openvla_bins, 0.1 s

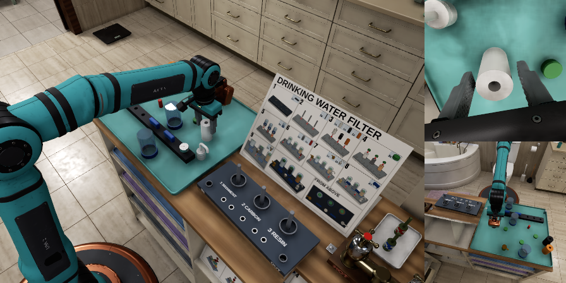R -21 -53 1103, 3 67 74, -73 -49 47, 55. Camera 844, -3 -67 -74

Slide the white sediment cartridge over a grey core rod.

127 128 128 128 128 128 35
